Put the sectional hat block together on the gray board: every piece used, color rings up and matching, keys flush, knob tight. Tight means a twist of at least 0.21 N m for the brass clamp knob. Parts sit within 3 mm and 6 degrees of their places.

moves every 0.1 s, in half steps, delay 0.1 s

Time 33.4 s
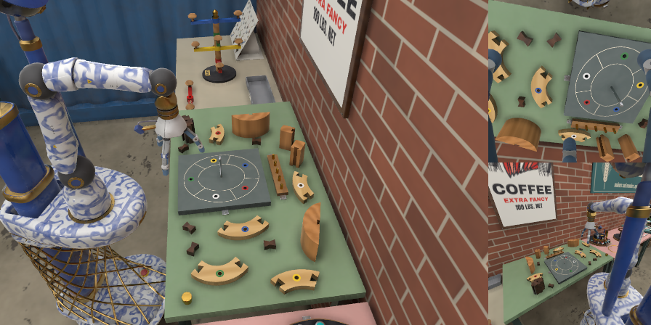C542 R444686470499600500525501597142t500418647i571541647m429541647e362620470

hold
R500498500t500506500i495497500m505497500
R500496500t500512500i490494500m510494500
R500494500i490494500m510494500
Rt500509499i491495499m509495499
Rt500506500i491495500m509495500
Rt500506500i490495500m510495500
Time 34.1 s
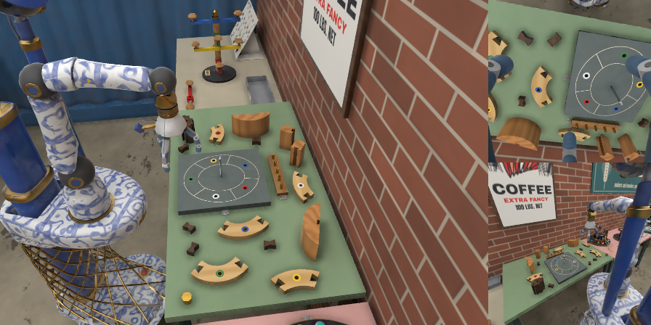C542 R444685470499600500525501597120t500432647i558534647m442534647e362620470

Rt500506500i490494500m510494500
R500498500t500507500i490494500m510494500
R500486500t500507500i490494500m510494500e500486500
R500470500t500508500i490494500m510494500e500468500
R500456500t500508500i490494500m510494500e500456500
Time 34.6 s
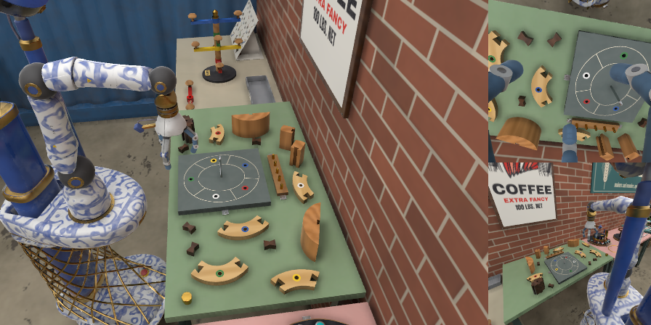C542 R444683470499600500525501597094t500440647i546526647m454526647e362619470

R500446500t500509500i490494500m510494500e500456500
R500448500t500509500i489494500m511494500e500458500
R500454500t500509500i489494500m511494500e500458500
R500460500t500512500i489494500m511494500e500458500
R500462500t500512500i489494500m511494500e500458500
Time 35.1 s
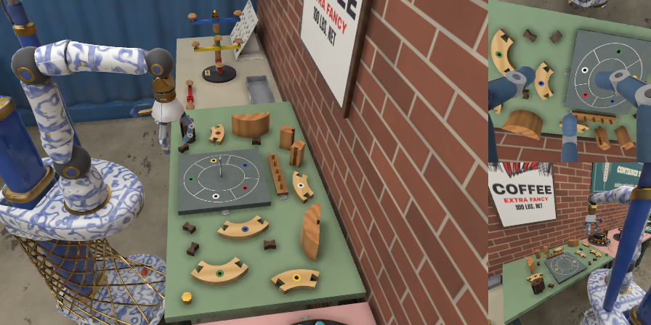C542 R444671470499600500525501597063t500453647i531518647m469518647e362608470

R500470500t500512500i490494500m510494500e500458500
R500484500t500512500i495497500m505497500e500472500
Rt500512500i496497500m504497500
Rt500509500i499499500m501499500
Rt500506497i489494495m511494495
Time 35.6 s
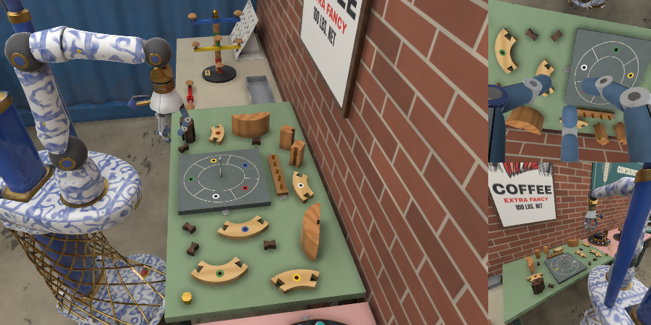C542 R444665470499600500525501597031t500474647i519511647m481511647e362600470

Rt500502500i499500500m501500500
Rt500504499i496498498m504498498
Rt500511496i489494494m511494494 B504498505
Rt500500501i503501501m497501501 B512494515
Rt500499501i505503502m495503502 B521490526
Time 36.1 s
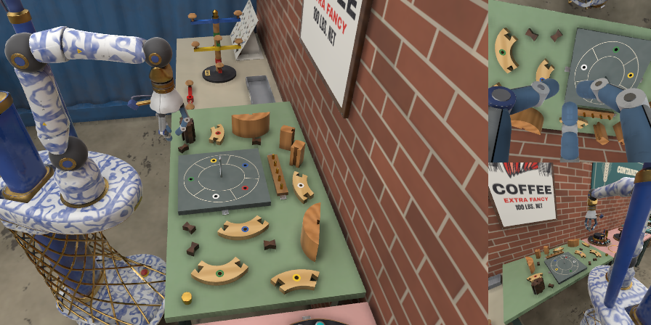C542 R444665471499600500524501597011t500483644i510506643m490506643e364600469

B530487536
Rt500499501 B536484544
B541482550
B543481552
R501498498 B544481553
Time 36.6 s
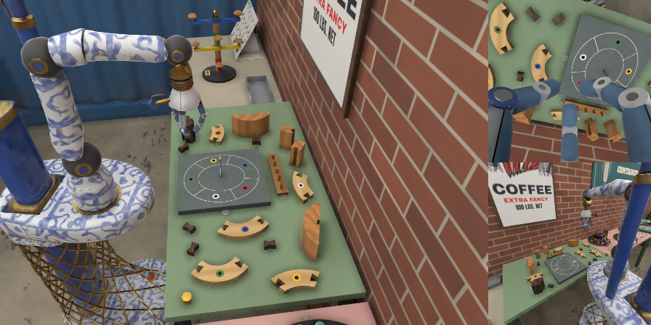C542 R458665473499600500511501599024t500480646i517510646m483510646e378600462

B542482551
B538484547
B532486539
B524489530
B516493519
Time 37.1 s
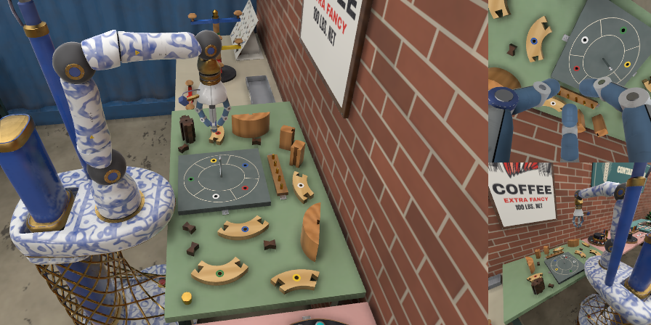C542 R477665481499600499492501600025t500480647i517510646m483510646e401600454

hold
hold
hold
hold
hold
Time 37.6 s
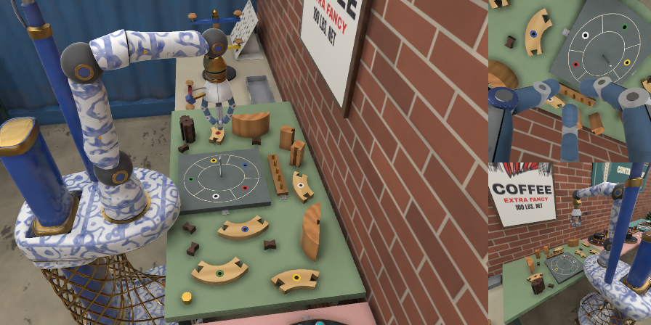C542 R479664482499600499489501599025t500480647i517510646m483510646e403600454

hold
hold
R502500501
R511504506498502499500
R529514515494506498500
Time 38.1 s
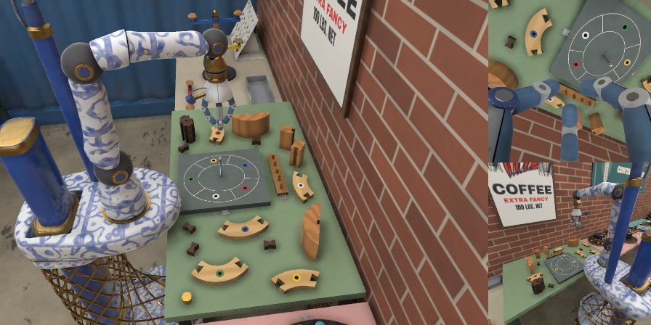C542 R479664482499600499489501599025t500480647i517510646m483510646e403600454

R548526526493510497500
R568540537491512495500
R582554545489516494500
R593572554491518492500e596528554
R599590559493518492500e605540548
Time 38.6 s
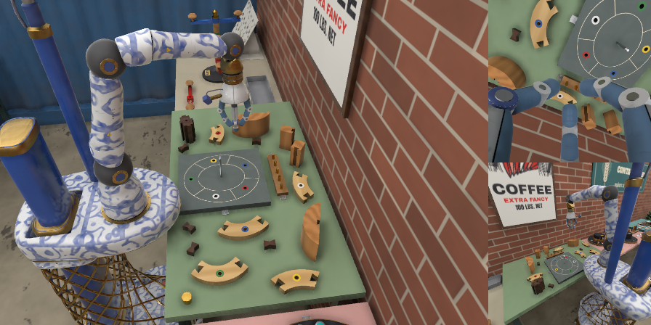C542 R493673489502600492499508600025t500480647i517510646m483510646e417602465

R600608560498520493500e613552545
R596624562501522496500e614564543
R589634559505522497500e612574533
R576636553510524498500e601580522
R563630546511524499500e589582510
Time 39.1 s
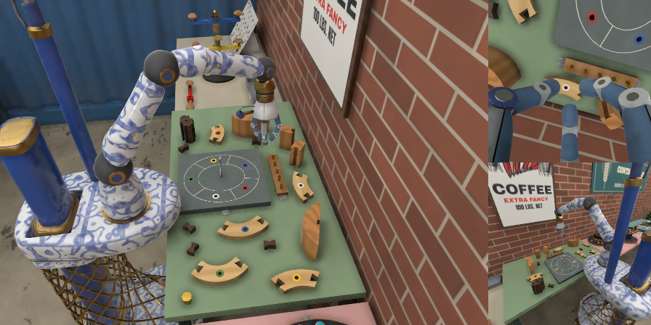C542 R518702505503599488518511598025t500480647i517510646m482510646e447617477

R551618538513522500500e576578504
R539604531514520501500e560568499
R528582523513518500500e542554495
R519556515508514499500e529538493
R509530508
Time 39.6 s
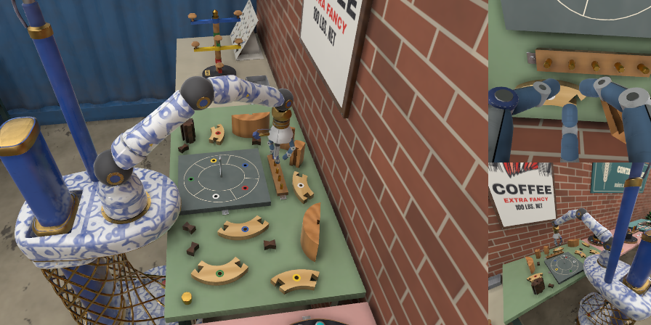C542 R530732515499600498536502593025t500480647i517510646m482510646e466638479

R502510501503502500500
hold
hold
hold
R500514500
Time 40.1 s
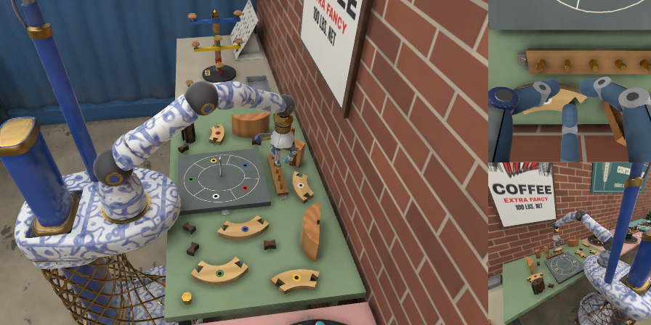C542 R532736516500600500539500592025t500480647i517510646m482510646e468640478

R501532498
R501546498
R500548497
R500542497
R500530497
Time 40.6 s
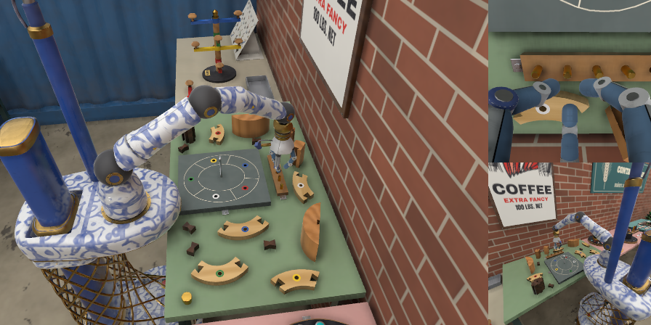C542 R532746516499600500539501592025t500480647i517510646m483510646e470645479

R501516498
hold
R500500500
hold
R500502500
R500516500498502499500
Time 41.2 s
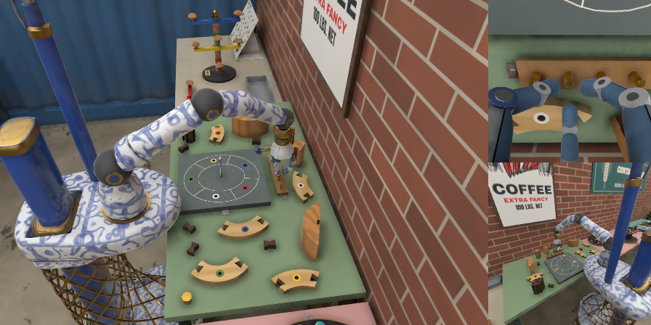C542 R532749515500600500539500592025t500480647i517510646m483510646e471646479

R498530499
R498534499
R500530500
R500518500
R500506500
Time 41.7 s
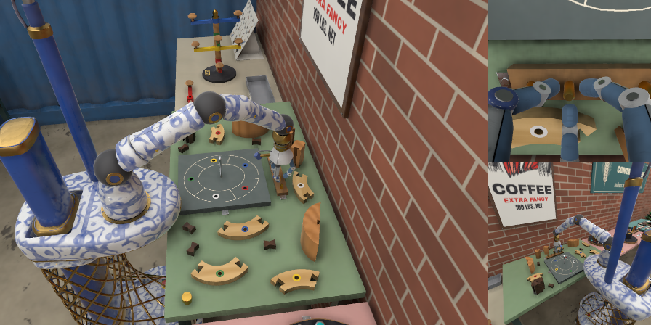C542 R532756515500600499540501592025t500480647i517510646m482510646e472650480

hold
Rt500503500i498499500m502499500
Rt500505500i497498500m504498500
Rt500505500i496498500
Rt500505500i496498500m504498500
Rt500505500i496498500m504498500
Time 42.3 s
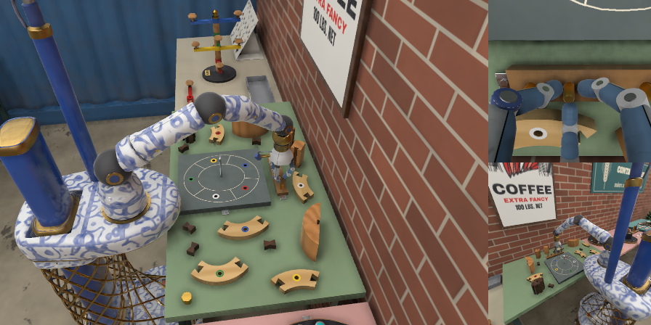C542 R532756515500600499540501592018t500484647i515509646m485509646e472650480

Rt500505500i496497500m504497500
Rt500504500i496497500m504497500
Rt500500499i496497500m504497500
Rt500506497i494496496m506496496
Rt500512493i487492491m513493491
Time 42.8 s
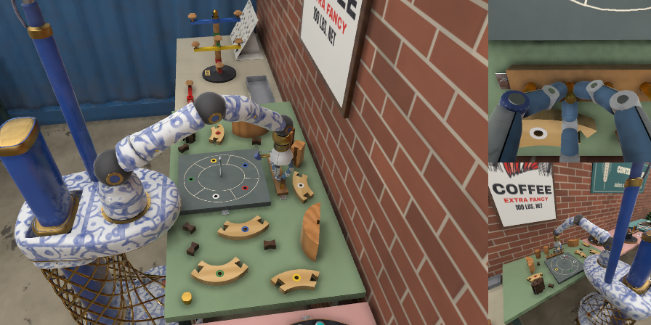C542 R532756515500600499540501592009t500488647i511507647m489506647e472650480

R500498500t500516491i482490487m518491487
R500484500m517491489
R500466500
R498450499t500514493m516491490
R490442497
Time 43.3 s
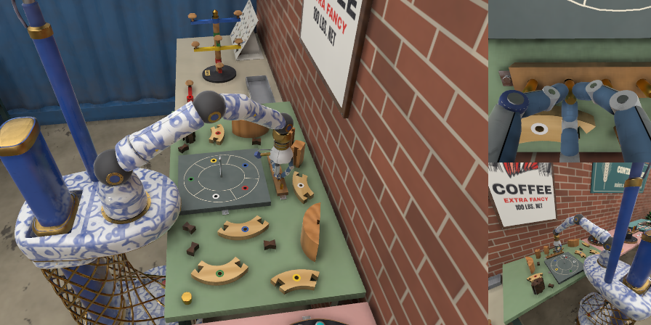C542 R532753515500600499540501592006t500490646i510506646m491506645e472648480

R460452486
R428468475
R407482469
R401490467
R399494465
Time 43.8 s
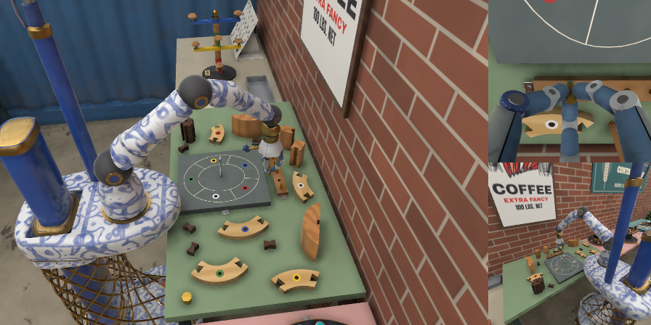C542 R516742510501600499540500592006t500490646i510506646m490506646e460628475

R405498468
R428516475
R456536485
R482540493
R494532498
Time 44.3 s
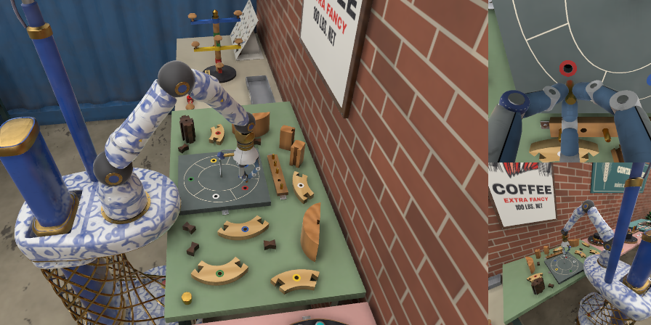C542 R497747504501600499540500592006t500490646i510506646m490506646e454622473

R498518499
hold
hold
hold
R500500500
R498504499
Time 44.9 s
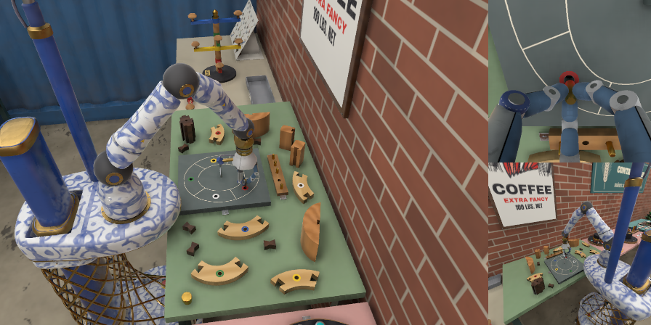C542 R497750504500600499540501592006t500490646i510506646m490506646e455624474

R498506499
R498506499
R500506500
R500508500
R501508498
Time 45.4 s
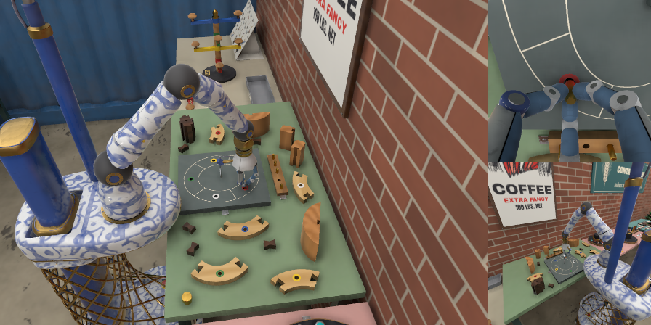C542 R497752503500600499540501592006t500490646i510506646m490506646e456625474

R501510498
R500510500
R500510500
R500510500
R500510500t500510495i488492492m512494493
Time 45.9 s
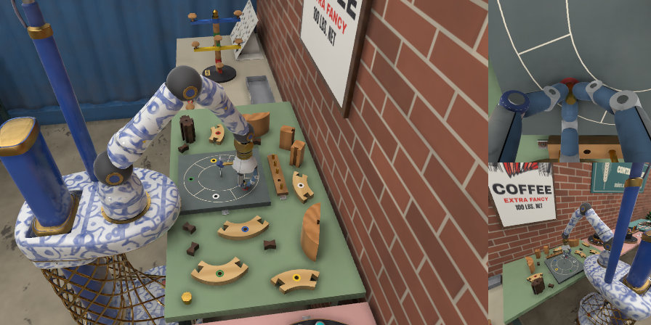C542 R497755503500600499540501592006t500490646i510506646m490506646e458626475

R500506500t500503499i496498498m503498498
R500502500t500499500i501500500m499500500
Rt500499500i501501500m499501500
Rt500498500i501501500m499501500
Rt500498500i502501500m498501500
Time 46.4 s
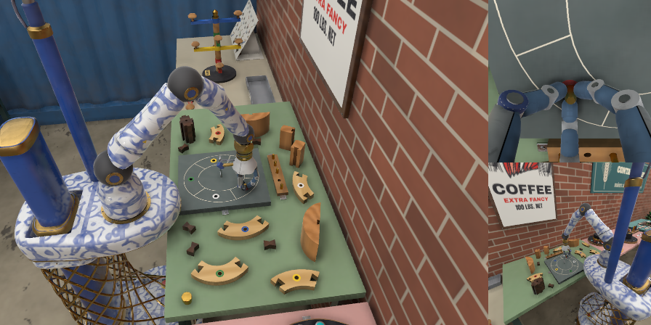C542 R497756503500600499540501592011t500488647i512507646m489507646e458627475

Rt500494500i504503500m495503500
Rt500494500
Ri503501500
Rm498501501
hold
hold
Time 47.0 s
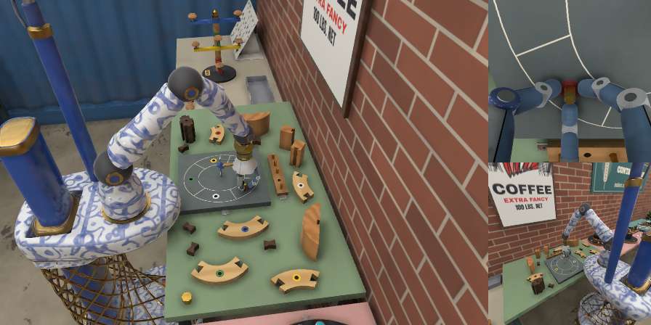C542 R497756503500600499540501592022t500481647i516509646m484510646e458627475

R500476500
R500452500500502500500
R498442499500512500500
R503444505500524500500t500499500i501501500m499500500
R523456526500536500500
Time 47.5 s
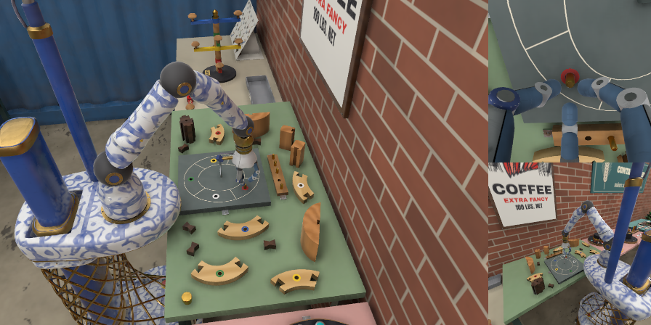C542 R497746503500600499545500589022t500481647i516509646m483510647e454622473

R545470546500544500500
R561488564500548500500t500499500
R569496574500550500500
R573500579500550500500
R571500578500550500500
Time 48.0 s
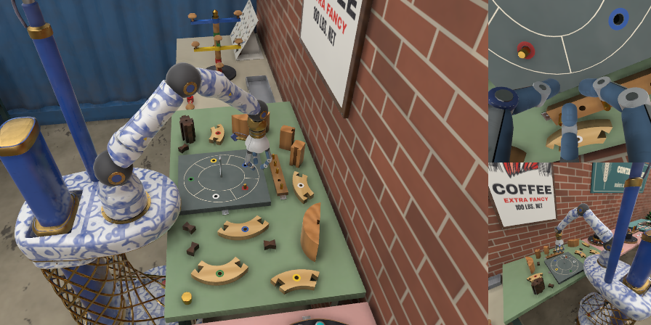C542 R513741520499600498581501559024t500479647i517510646m483510647e458631485

R571502575501550498500
R567506569501548498500
R553518555501544498500
R537530537503538497500
R519534521503528497500
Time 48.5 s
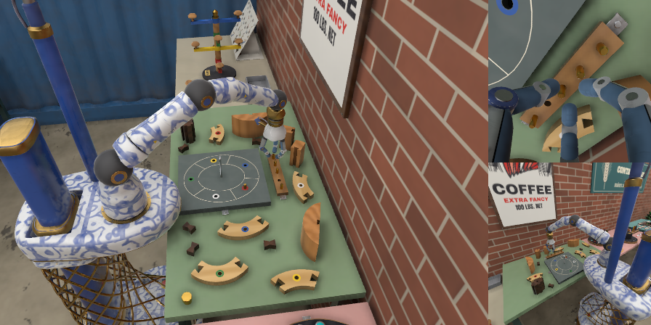C542 R528744536499600499598501521024t500479647i517510646m483510647e465651496

R509530508501520498500
R503518503501510498500
hold
hold
R500500500500500500500
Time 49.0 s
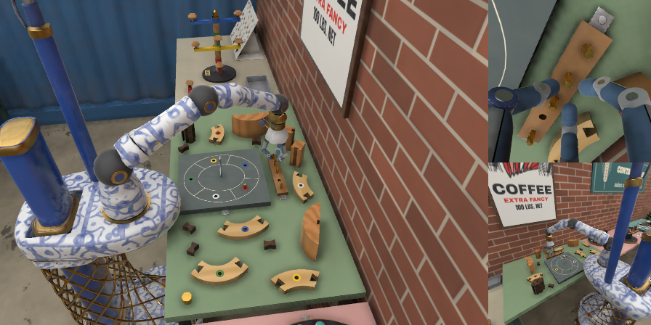C542 R529748538500600499599500512024t500479647i517510646m483510647e466654498

hold
R498508499
R498524499
R500534500
R500536500
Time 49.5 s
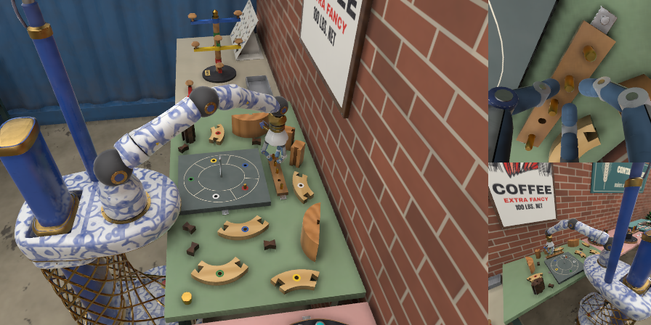C542 R529753537500600499599501512024t500479647i517510646m483510647e466657498

R500524500
hold
R500502500
Rt500503500i498499500m503498500
Rt500505500i496498500m505497500
Rt500505500
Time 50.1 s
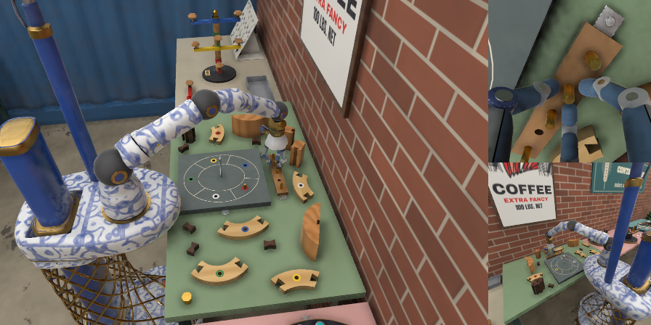C542 R529756538500600499599500512022t500481647i517510646m484509647e467658499

Rt500505500i496498500m505497500
Rt500505500i496498500m505497500
Rt500505500i496498500m505498500
Rt500504500i496498500
Rt500503498i497498498m505497497
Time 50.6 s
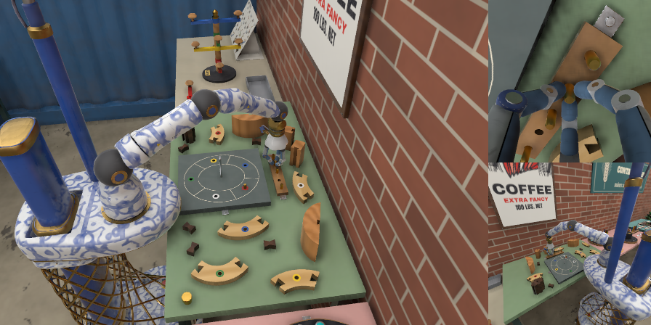C542 R529756537500600499599500512010t500487647i512507647m489506648e467658499

Rt500508495i490494494m512492492
Rt500510494i488493492m514491490
R500496500
R500482500m513492492
R498468499
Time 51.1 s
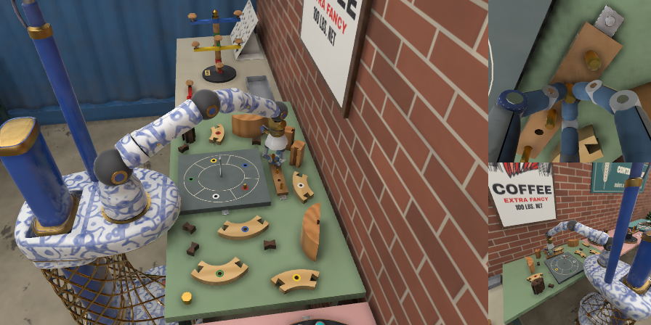C542 R529756537500600499599500512007t500488646i510506646m491505646e467658499

R498454499
R493446499
R466454498
R434466499
R412478498t500511495i487493493m513491492
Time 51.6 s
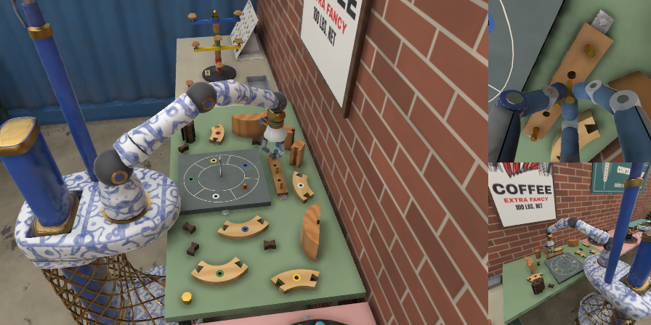C542 R526745537500600499599500512007t500488646i510506646m491506646e464649497

R404488498t500512494i486492491m515490490
R404494498t500514493i484491490m517488489
R410498497t500514492i483491489m517488488
R437516498
R466536498t500512493i486493491m514490490
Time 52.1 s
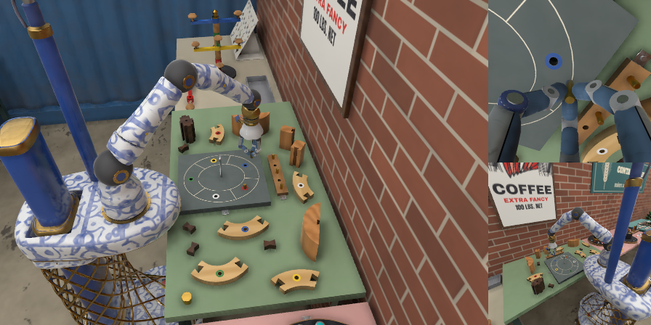C542 R502742537500600499599500512006t500489646i510506646m491505646e450631496

R487540500t500510495i488494493m513491492
R497530500t500509495m512491492
R500514500
hold
hold
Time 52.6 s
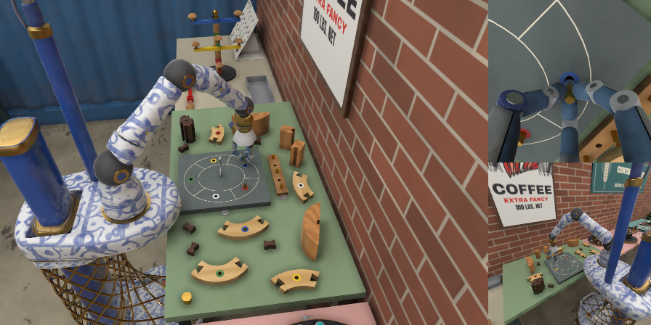C542 R497750537500600499599500512007t500488646i510506646m491505646e451633498

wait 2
R500502500
R500504500
R500506497
R500504497
R500504500
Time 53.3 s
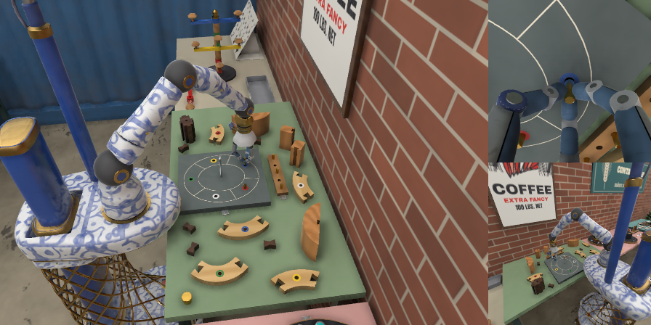C542 R497751536500600499599500512007t500488646i510506646m491505646e451633498

R500506500
R500510500
R500510500
R500510500
R500512500
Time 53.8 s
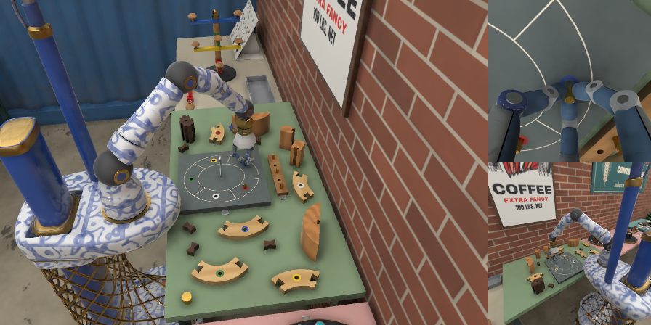C542 R498753537500600499599500512007t500488646i510506646m491505646e452635499

R500512500
R500510500t500507497i492496496m508494495
Rt500502499i498499499m503498499
Rt500499500i501500500m499500500
Rt500499500i501501500m499501500
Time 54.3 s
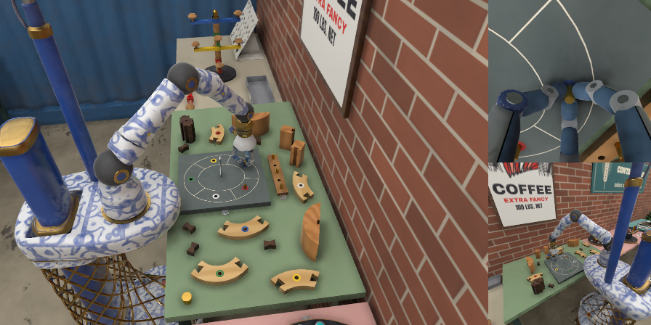C542 R498755536500600499599500512010t500487646i512506646m490506647e452636500

Rt500498500i501501500m499501500
Rt500498499i502501499m498501499
Rt500495500i504502500m494503500
Ri504502500
Ri503502501
Ri502501501
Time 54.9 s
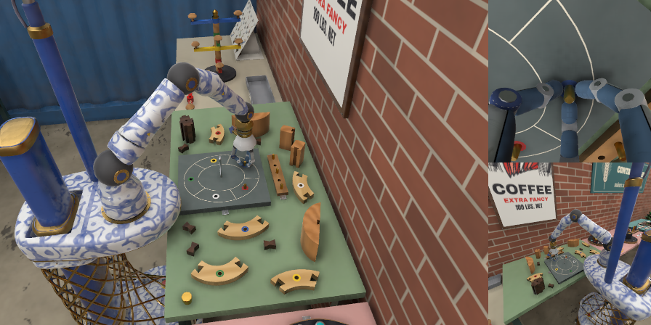C542 R498755537500600499599500512019t500482646i515508646m485508647e452636500

hold
hold
R500476500
R500454500
R500444500
R504446501t500498500i501501500m499501499
